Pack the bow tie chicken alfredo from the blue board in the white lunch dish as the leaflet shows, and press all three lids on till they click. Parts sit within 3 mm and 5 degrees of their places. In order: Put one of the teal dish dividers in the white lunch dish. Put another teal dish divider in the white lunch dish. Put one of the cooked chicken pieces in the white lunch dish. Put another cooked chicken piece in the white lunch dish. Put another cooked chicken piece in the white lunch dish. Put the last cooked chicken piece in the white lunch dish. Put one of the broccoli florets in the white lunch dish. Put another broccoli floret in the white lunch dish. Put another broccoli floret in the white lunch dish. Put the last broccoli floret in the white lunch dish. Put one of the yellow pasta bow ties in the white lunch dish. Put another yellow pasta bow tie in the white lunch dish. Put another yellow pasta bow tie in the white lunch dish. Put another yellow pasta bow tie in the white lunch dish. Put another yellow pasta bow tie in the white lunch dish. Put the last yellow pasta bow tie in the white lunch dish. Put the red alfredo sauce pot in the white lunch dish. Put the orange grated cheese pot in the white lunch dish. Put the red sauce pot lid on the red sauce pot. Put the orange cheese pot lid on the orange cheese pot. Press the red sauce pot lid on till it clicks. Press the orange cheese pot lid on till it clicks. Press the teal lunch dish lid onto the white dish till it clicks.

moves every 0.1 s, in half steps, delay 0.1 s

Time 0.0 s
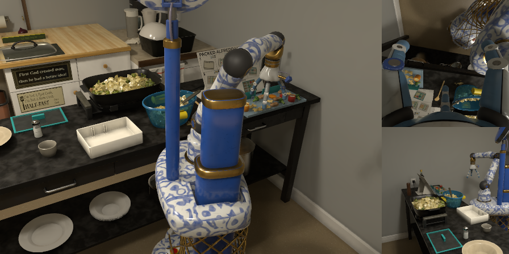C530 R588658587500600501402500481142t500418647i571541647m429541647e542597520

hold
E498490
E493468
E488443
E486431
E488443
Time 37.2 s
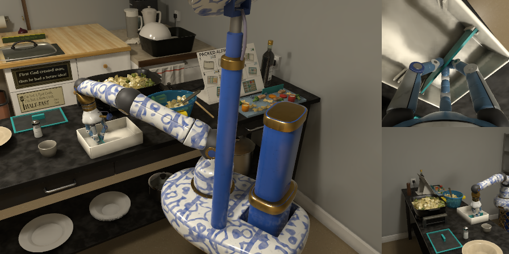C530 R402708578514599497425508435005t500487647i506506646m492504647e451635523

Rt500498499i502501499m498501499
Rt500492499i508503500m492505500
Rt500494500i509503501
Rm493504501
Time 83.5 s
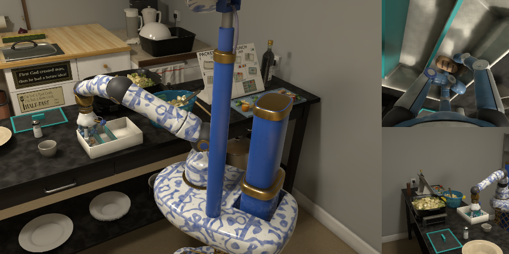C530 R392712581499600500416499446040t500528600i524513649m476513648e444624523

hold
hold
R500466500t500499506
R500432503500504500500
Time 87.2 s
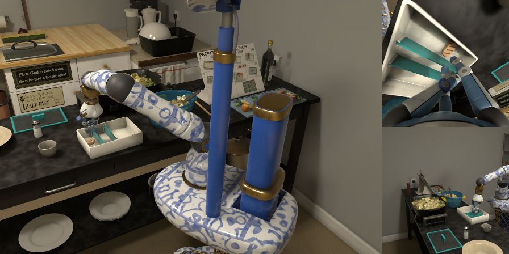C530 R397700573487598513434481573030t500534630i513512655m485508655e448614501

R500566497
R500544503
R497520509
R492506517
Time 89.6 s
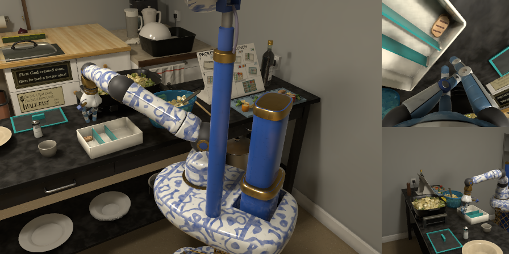C530 R390696601488598512433482573030t500534630i513512655m484508656e444624527

hold
R514476494499486499500
R528454488497468497500e517466494
R539440485494452494500e524460498
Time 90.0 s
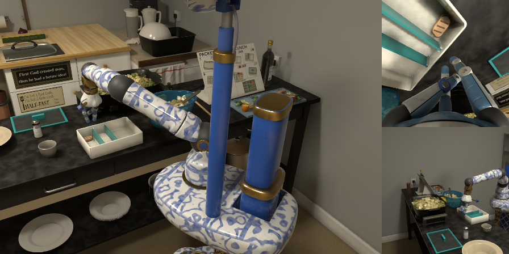C530 R392692600487599511428483568030t500534630i513512655m484508656e446621526

R541440484494444492500
R541440484496438490500
R538442484496438490500
R538440484497438489500
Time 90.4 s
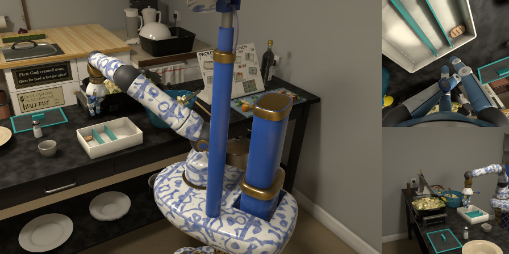C530 R401680597490599504407489534030t500534630i513512655m484508656e452612527

R538440484497438489500
R541440484498440487500e523474497
R539442485500446489500e520474491
R531452485500458492500e518478490
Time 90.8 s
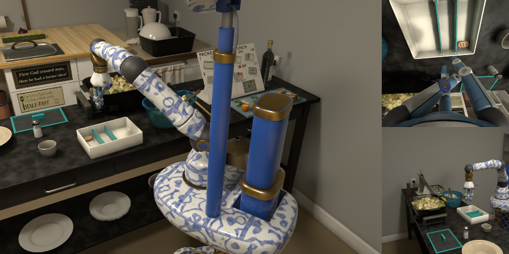C530 R409668594497600500400497491030t500534630i513512655m484508656e458605526

R522464488500474494500
R511482494500488497500
hold
hold
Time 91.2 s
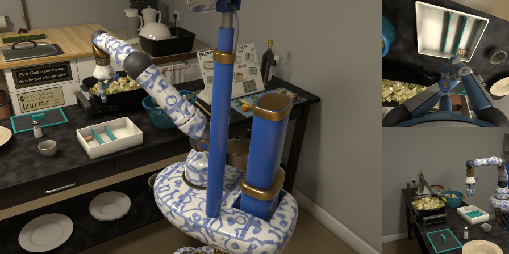C530 R413661592499600500403499474030t500534630i513512655m484508656e460603525

hold
hold
Rt500494502i510501501m492505501
hold
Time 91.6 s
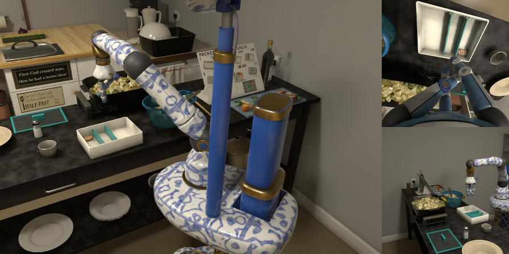C530 R413661592500600500403500474032t500533630i514512656m483509656e460603525

Rt500494502i510502500m492505501
Rt500493500i509504500m492505500
Rt500493499i509504499m492505500
Rt500493498i508504499m492505499
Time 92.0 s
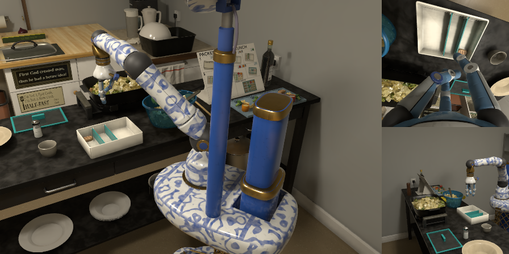C530 R413661592500600500403500474042t500523631i527516655m472516657e460603525

Rt500499492i508504499m492505499
Rt500503487i508505498m492505499
Rt500505487m492505498
Rt500503493i502501498m494504498
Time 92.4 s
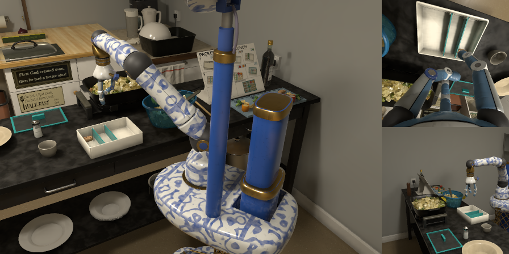C530 R413661592500600500403500474055t500525619i535520654m464521655e460603525

Rt500502495i498499498m497502498
Rt500501496i496498498m502499498
Rt500501496i496497497m504498498
Rt500500496i496497497m505497498 B499498499
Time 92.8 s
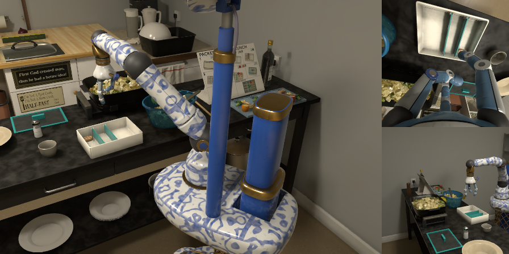C530 R413661592500600500403500474054t500527613i531518651m464521653e460603525

Rt500500496i495497497m505497498 B499494496
Rt500500495i495497497m506497497 B498489492
Rt500501495m505497497 B496484489
Rt500501494m505497497 B495479486
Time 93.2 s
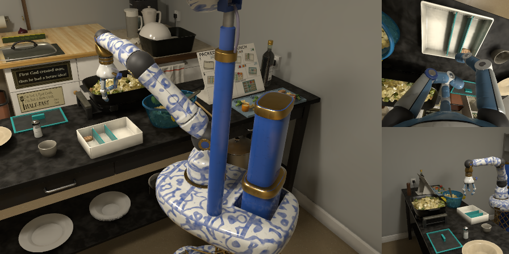C530 R418662597500600500403500476045t500528607i526515647m471517650e463603529

Rt500501495m504497497 B494475483
Rt500500497m503498498 B493470480
B491466478
B490463475
